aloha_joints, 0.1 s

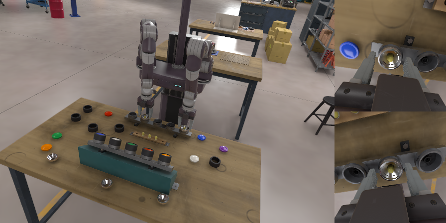R joints -25 10 67 98 0 5 25, 284 -83 927, 0 0 -100, 0 -100 0, 61. L joints -2 41 23 132 0 -17 2, 282 181 925, 1 0 -100, 0 -100 0, 61. Torso joints 837. Base. Camera 1452 397 1752, -82 -24 -53, -33 94 10
[-0.034, 0.711, 0.407, 2.311, -0.007, -0.296, 0.041, 0.65, -0.442, 0.169, 1.177, 1.711, -0.001, 0.087, 0.445, 0.65, 0.837, 0.000, 0.000, 0.000]

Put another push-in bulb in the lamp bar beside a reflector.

[-0.035, 0.641, 0.382, 2.357, -0.009, -0.247, 0.043, 0.65, -0.434, 0.187, 1.124, 1.673, -0.001, 0.163, 0.437, 0.65, 0.837, 0.000, 0.000, 0.000]
